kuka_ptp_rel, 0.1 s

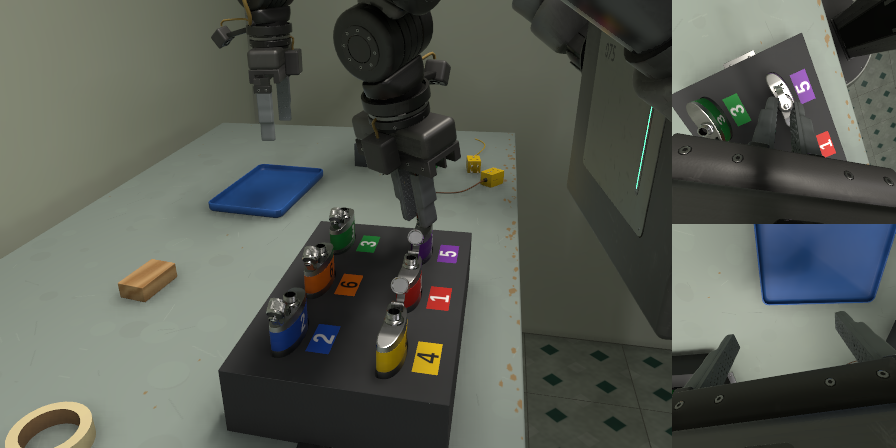R joints 129 28 -128 91 -72 33 147, 563 -289 153, 0 0 -100, 0 -100 0, 110. L joints 126 8 -106 124 -44 27 80, 335 -6 125, -18 -19 -97, -72 69 0, 16. Torso joints 565. Camera 337 614 396, 14 -90 -42, -99 -13 -4

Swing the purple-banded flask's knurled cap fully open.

R: PTP_REL {A1 -0.04, A2 0.02, A3 -0.04, A4 -0.07, A5 0.02, A6 0.01, A7 -0.08}
L: PTP_REL {A1 -0.27, A2 0.84, A3 0.83, A4 1.69, A5 -0.30, A6 -2.60, A7 8.58}
L: GRIP(12.0)
